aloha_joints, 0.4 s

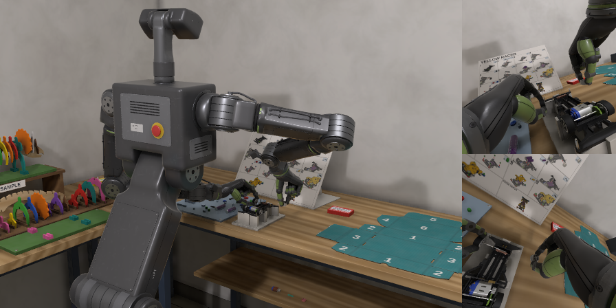R joints 74 63 -113 132 18 -68 105, 384 -226 68, 2 9 -100, 98 -20 0, 6, tips 16 31 124, 16 58 125, 7 45 64, -10 43 57, -22 41 51. L joints 5 17 -62 103 -64 -34 101, 386 -92 47, 51 -55 -66, -76 7 -65, 8, tips 16 -31 124, 16 -62 125, 7 -45 62, -10 -43 56, -22 -41 51. Torso joints 457. Base. Camera -1182 -1092 664, 80 56 -23, 57 -82 0
[0.080, 0.297, -1.080, 1.800, -1.116, -0.592, 1.762, 0.08, 0.016, -0.031, 0.124, 0.016, -0.062, 0.125, 0.007, -0.045, 0.062, -0.010, -0.043, 0.056, -0.022, -0.041, 0.051, 1.300, 1.093, -1.968, 2.296, 0.322, -1.192, 1.835, 0.06, 0.016, 0.031, 0.124, 0.016, 0.058, 0.125, 0.007, 0.045, 0.064, -0.010, 0.043, 0.057, -0.022, 0.041, 0.051, 0.457, 0.000, 0.000, 0.000]

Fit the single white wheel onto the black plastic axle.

[0.082, 0.280, -1.083, 1.788, -1.118, -0.594, 1.756, 0.00, 0.017, -0.049, 0.118, 0.018, -0.046, 0.120, 0.007, -0.045, 0.062, -0.010, -0.043, 0.056, -0.021, -0.041, 0.051, 1.300, 1.092, -1.968, 2.297, 0.322, -1.193, 1.835, 0.00, 0.016, 0.039, 0.122, 0.017, 0.050, 0.123, 0.007, 0.045, 0.064, -0.010, 0.043, 0.057, -0.021, 0.041, 0.051, 0.457, 0.000, 0.000, 0.000]
